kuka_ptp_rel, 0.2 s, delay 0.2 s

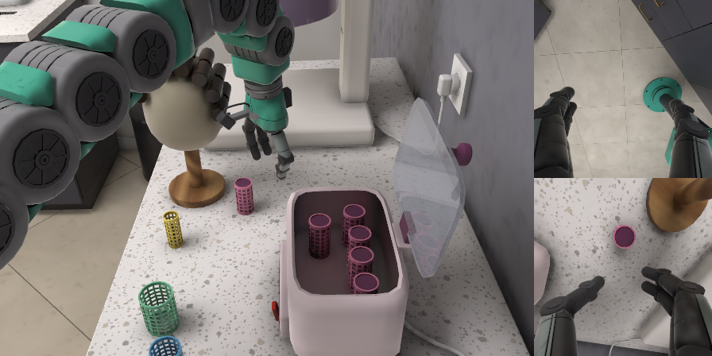R joints -9 20 -2 5 5 30 -63, 802 -26 954, 11 8 -99, 23 97 10, 51, tips 0 -34 145, 12 33 146, -12 33 146. L joints 41 8 1 17 -2 30 48, 449 586 1090, 0 0 -100, 0 -100 0, 126, tips 0 75 145, 12 -74 147, -12 -74 147. Camera 298 -605 1456, 53 62 -58, 74 -67 -5

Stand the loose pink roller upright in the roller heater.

R: PTP_REL {A1 -1.15, A2 0.14, A3 1.81, A4 -0.31, A5 2.35, A6 1.44, A7 4.27}
